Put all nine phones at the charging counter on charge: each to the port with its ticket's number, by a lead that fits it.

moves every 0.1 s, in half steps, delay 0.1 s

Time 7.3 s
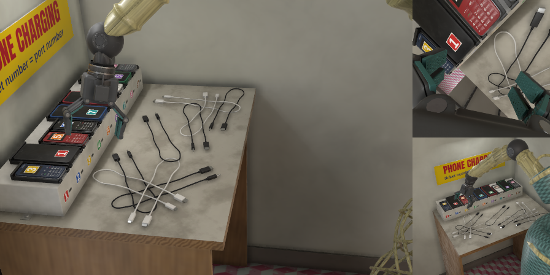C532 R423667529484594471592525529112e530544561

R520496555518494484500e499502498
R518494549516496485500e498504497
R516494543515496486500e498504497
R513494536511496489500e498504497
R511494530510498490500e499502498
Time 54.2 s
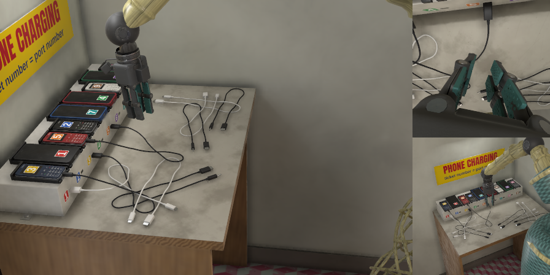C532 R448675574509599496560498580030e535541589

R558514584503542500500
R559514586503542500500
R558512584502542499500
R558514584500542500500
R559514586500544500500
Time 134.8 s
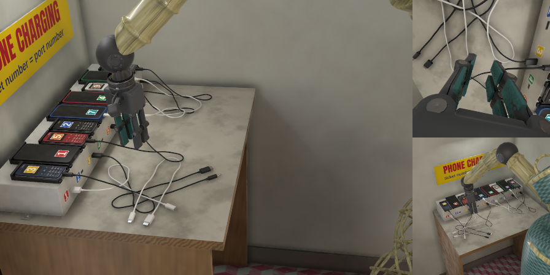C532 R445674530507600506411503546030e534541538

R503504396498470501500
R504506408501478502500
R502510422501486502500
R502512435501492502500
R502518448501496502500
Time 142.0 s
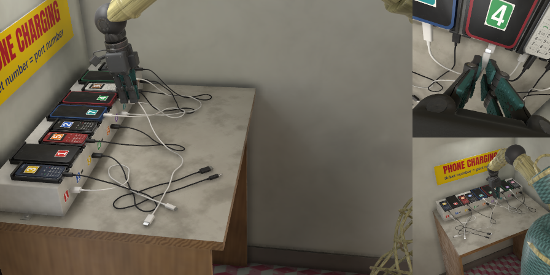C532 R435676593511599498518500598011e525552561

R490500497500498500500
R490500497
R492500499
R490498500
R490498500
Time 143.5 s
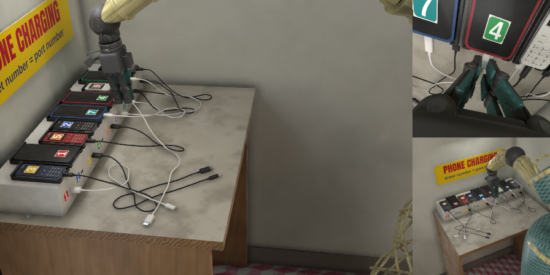C532 R431676593510599498518500598011e523556562

R500498497500500500519
hold
hold
hold
R503494500
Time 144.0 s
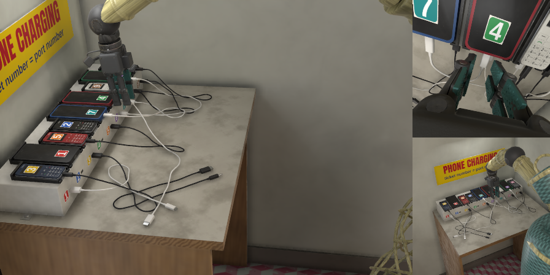C532 R430676593510599498518500598030e523556562

R508480497
R515466490
R525468480500504500500
R532480470500512500500e518466465
R539496456503528500500e519470447
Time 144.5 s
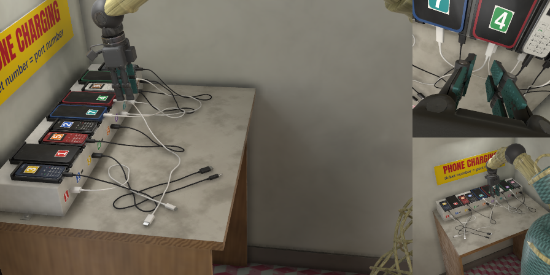C532 R435670590510599498520500598030e526550560

R545508444504544499500e519474437
R548512442504560499500e519480430
R548512445504570499500e518486425
R546514446504574499500e518492425
R544514445503572500500e519494427
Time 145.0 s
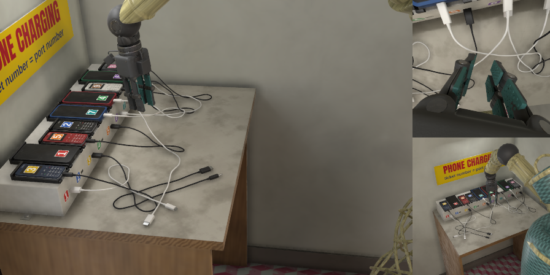C532 R447673576509600497565496576030e531544543

R543514448503572500500
R545514447503574500500
R544514445503574500500
R544514445501574502500e526488449
R545514447501574502500e527472479
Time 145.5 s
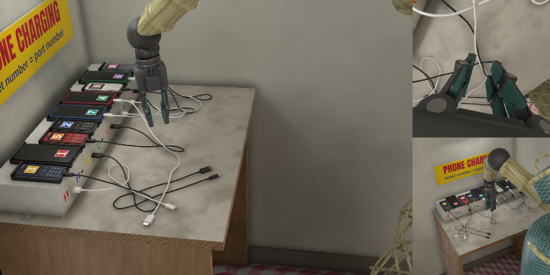C532 R460677559505600494599496509030e539541521

R545514450501572502500e527464499
R543514448500572503500e525464503
R544514445500574503500e525466503
R544514445500574503500e526468500
R546514446500572503500e525472496
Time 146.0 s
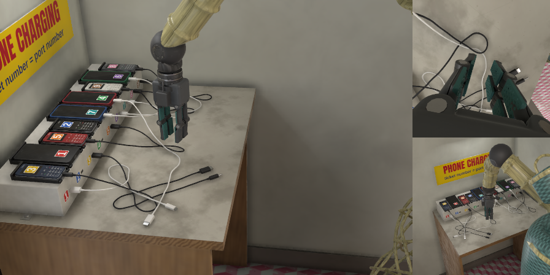C532 R470681546499600493586498449030e544534520

R548518445500570503500e524476491
R548520442500562503500e521480494
R545524447500542503500e515488496
R535526457498524504500
R520532474498510504500
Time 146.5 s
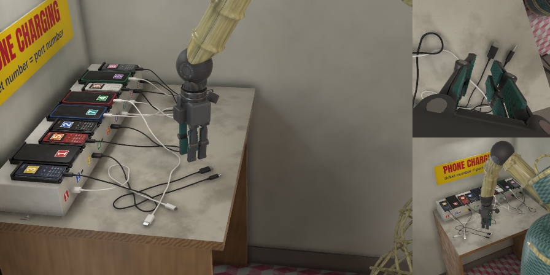C532 R483687531492600496548500412030e551528518

R509532488
R505522496498500501500
hold
hold
hold
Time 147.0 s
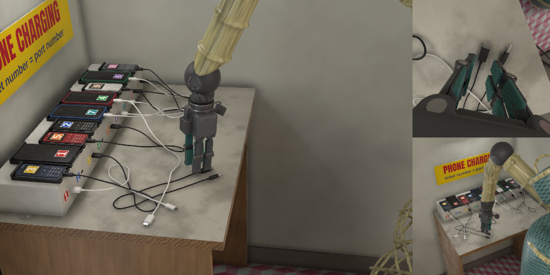C532 R485692529491599495547500412030e548530519

R498514501500502500500
R498528501
R500530503
R501522502
R500510500
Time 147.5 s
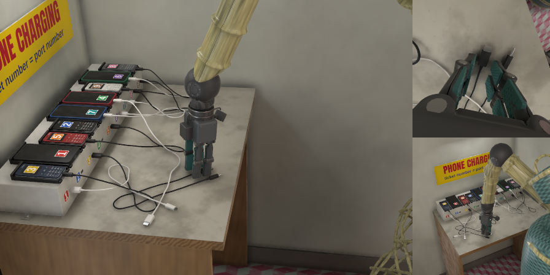C532 R484697530491599495546500411030e545533520

hold
R500504500
hold
R500504500501500502470
hold
hold
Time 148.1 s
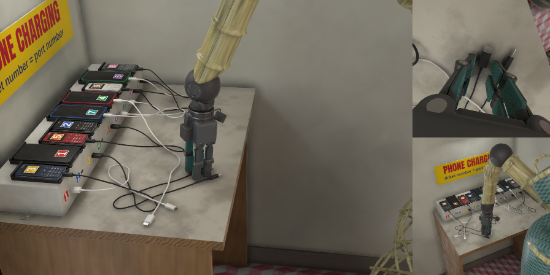C532 R485697530491599495546500411017e545534520

hold
R498500501
R498482501
R498464501
R493456498500494500500
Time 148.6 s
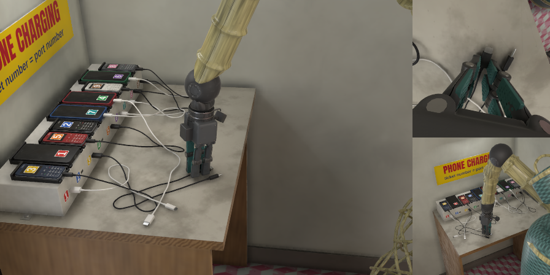C532 R484696530490599495546500411015e546533520

R481460495502486499500
R458468492503466500500
R440472488504448502500
R437476488504436502500
R440478488504430502500
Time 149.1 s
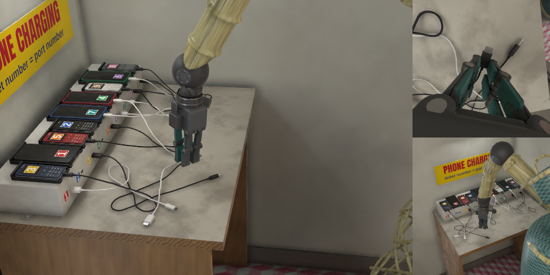C532 R474686528491599495570502429015e547530521

R443480489504428502500
R444482490504428502500
R444482490503428500500
R443482489501428502500
R443482489501428502500e471518553
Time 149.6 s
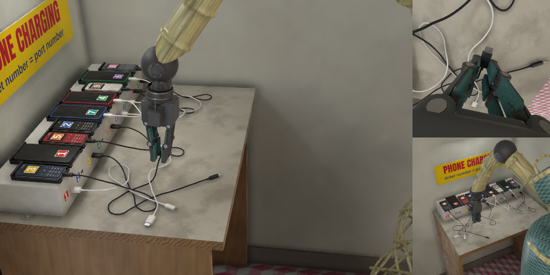C532 R459680525494600493599505490015e541533532

R446482489503430500500e471520551
R445482488503430500500
R445482488502428499500
R444482490502428499500
R444484490502430499500
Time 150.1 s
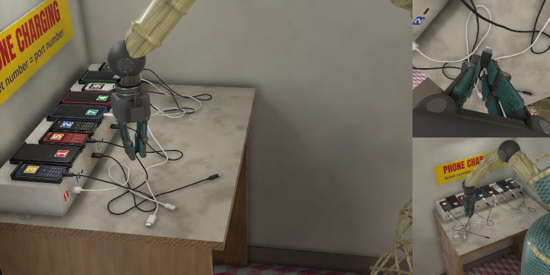C532 R445676523499600493587505549015e534539542

R447490488502432499500
R449496489502434499500
R457508491502444499500
R469522493500456497500
R483540495500462497500
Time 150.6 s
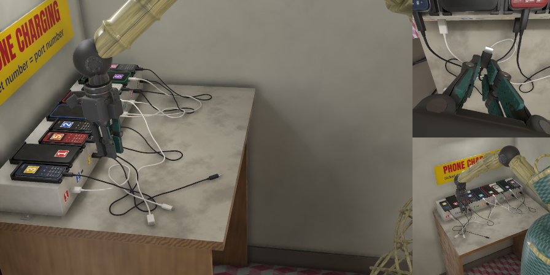C532 R430675520505600496539502592015e524554550

R493552498500466497500
R494556499500476497500
R488550501500488497500
R481532502500496497500
R475514504500500497500
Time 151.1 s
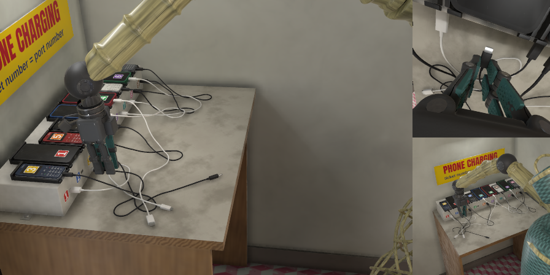C532 R427687520509600497518501598015e520565550

R482502504
hold
hold
hold
R494496499502500499500
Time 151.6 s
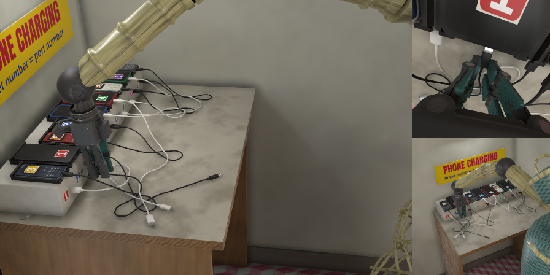C532 R424689521510599497518501598015e518570549

R490496500
R491498502
R493500501
R491498502
R490500500
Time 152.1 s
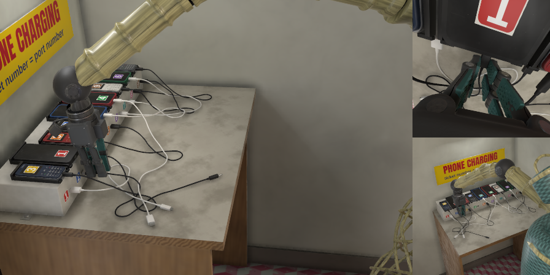C532 R422688521511599498518500598015e517573549

R488500501501500502500
R484500502
R477500503
R474500503501500504500
R475502504501500507500
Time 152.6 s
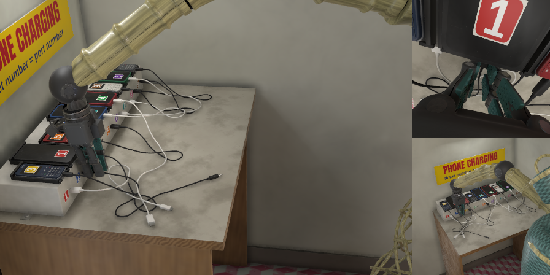C532 R420688522512599498518499598015e516576548

R484500502
R493500501501500504500
R499500498500500503500
R502500499
hold
